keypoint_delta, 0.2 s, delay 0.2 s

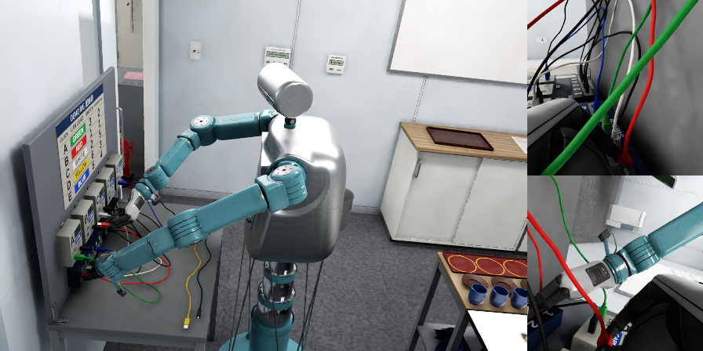R -416 919 1307, -83 50 -23, 27 0 -96, 3, tips 16 33 124, 16 59 126, 7 45 62. L -466 1071 1227, -73 68 7, -10 0 -99, 0, tips 17 -37 124, 16 -59 126, 7 -45 63. Base. Camera 1138, 5 46 88, 99 -10 0

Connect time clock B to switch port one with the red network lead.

R498501500502500496500500505t501509498i501492497m500500500 L490499499499500502498500493t504458475i510545471m499500500 B500500500
